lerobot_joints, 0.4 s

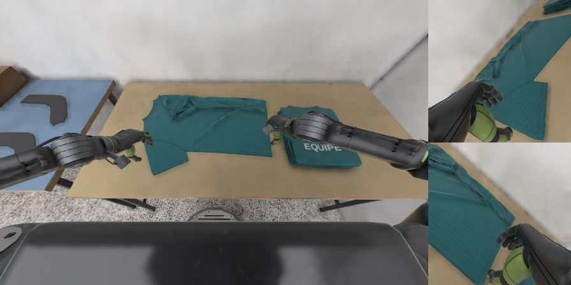R joints 63 67 -80 130 36 -68 69, 431 -231 116, 4 0 -100, 100 5 4, 55, tips 15 12 124, 21 82 125, 4 82 125, -12 83 122, -28 85 109. L joints 45 88 -68 139 39 -44 49, 359 269 120, 8 -2 -100, -94 34 -8, 55, tips 15 -12 124, 21 -82 125, 4 -82 125, -12 -82 121, -28 -84 109. Torso joints 442. Base. Head 0 57. Camera 91 0 597, 54 0 -84, 0 -100 0
{"right_j1.pos": 63.1, "right_j2.pos": 66.5, "right_j3.pos": -80.3, "right_j4.pos": 129.9, "right_j5.pos": 35.5, "right_j6.pos": -68.0, "right_j7.pos": 69.1, "right_grip.pos": 58, "right_thumb_x.pos": 15.2, "right_thumb_y.pos": 11.8, "right_thumb_z.pos": 124.3, "right_index_x.pos": 21.3, "right_index_y.pos": 82.1, "right_index_z.pos": 125.4, "right_middle_x.pos": 3.5, "right_middle_y.pos": 82.0, "right_middle_z.pos": 125.1, "right_ring_x.pos": -12.4, "right_ring_y.pos": 82.6, "right_ring_z.pos": 121.6, "right_little_x.pos": -27.6, "right_little_y.pos": 84.9, "right_little_z.pos": 109.0, "left_j1.pos": 44.7, "left_j2.pos": 88.3, "left_j3.pos": -68.2, "left_j4.pos": 139.0, "left_j5.pos": 39.5, "left_j6.pos": -43.8, "left_j7.pos": 49.3, "left_grip.pos": 57, "left_thumb_x.pos": 15.0, "left_thumb_y.pos": -11.7, "left_thumb_z.pos": 124.5, "left_index_x.pos": 21.1, "left_index_y.pos": -81.9, "left_index_z.pos": 125.3, "left_middle_x.pos": 3.7, "left_middle_y.pos": -81.5, "left_middle_z.pos": 125.1, "left_ring_x.pos": -12.5, "left_ring_y.pos": -82.2, "left_ring_z.pos": 121.5, "left_little_x.pos": -27.6, "left_little_y.pos": -83.9, "left_little_z.pos": 109.4, "t1.pos": 441.8, "forward.pos": 0.0, "left.pos": 0.0, "turn_left.pos": 0.0, "pan.pos": 0.0, "tilt.pos": 57.4}

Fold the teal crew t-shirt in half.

{"right_j1.pos": 57.1, "right_j2.pos": 68.1, "right_j3.pos": -82.3, "right_j4.pos": 128.1, "right_j5.pos": 28.3, "right_j6.pos": -62.4, "right_j7.pos": 71.2, "right_grip.pos": 58, "right_thumb_x.pos": 15.4, "right_thumb_y.pos": 12.2, "right_thumb_z.pos": 124.3, "right_index_x.pos": 21.3, "right_index_y.pos": 81.1, "right_index_z.pos": 125.3, "right_middle_x.pos": 3.6, "right_middle_y.pos": 82.1, "right_middle_z.pos": 125.1, "right_ring_x.pos": -12.4, "right_ring_y.pos": 81.6, "right_ring_z.pos": 121.6, "right_little_x.pos": -27.3, "right_little_y.pos": 84.0, "right_little_z.pos": 109.0, "left_j1.pos": 40.2, "left_j2.pos": 87.6, "left_j3.pos": -72.0, "left_j4.pos": 135.2, "left_j5.pos": 40.8, "left_j6.pos": -34.5, "left_j7.pos": 37.2, "left_grip.pos": 56, "left_thumb_x.pos": 14.7, "left_thumb_y.pos": -12.1, "left_thumb_z.pos": 124.5, "left_index_x.pos": 21.1, "left_index_y.pos": -81.3, "left_index_z.pos": 125.3, "left_middle_x.pos": 3.7, "left_middle_y.pos": -80.5, "left_middle_z.pos": 125.1, "left_ring_x.pos": -12.5, "left_ring_y.pos": -82.0, "left_ring_z.pos": 121.4, "left_little_x.pos": -27.7, "left_little_y.pos": -83.8, "left_little_z.pos": 109.3, "t1.pos": 441.8, "forward.pos": 0.0, "left.pos": 0.0, "turn_left.pos": 0.0, "pan.pos": 0.0, "tilt.pos": 57.4}
